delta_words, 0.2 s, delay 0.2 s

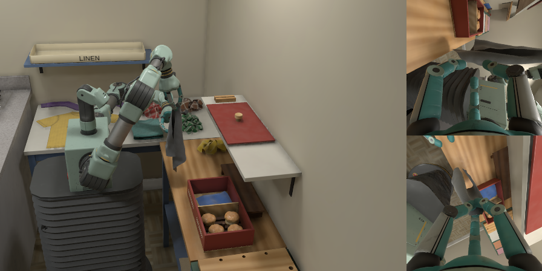R -92 752 1608, 25 97 2, 75 -19 -63, 0, tips 0 -4 147, 8 2 148, -6 6 148. L -110 951 1758, 25 31 -92, 52 -84 -14, 36, tips 0 26 147, 23 -13 146, -22 -13 147. Base. Camera 1156, 2 49 87, 100 -4 0

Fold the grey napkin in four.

R left 4 near 1 tipaway 1 ccw 15 open 32t500524484i469485475m529481476 L right 0 close 1t500501500i500500500m500500500 B500500500
